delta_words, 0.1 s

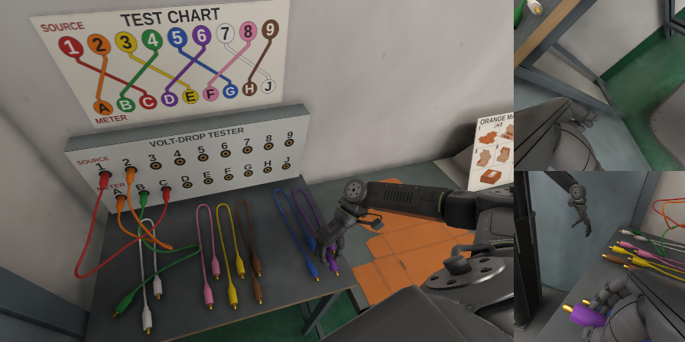R 203 662 280, 11 88 -46, -97 0 -24, 16, tips 13 25 104, 20 53 105, 6 53 105, -9 35 47, -18 35 43. L -233 780 -111, 9 94 -33, 37 -34 -86, 81, tips 13 10 103, 18 -89 104, 3 -90 105, -11 -90 102, -24 -88 86. Base. Head -26 47. Camera 1573, 0 73 68, 100 0 0

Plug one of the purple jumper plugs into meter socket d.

R left 21 up 15 away 21 tipnear 6 cw 9 tipright 2 close 16t502517495i499492498m499492496r500501500l500500500 L right 0 tipaway 0t500500500 B500500500
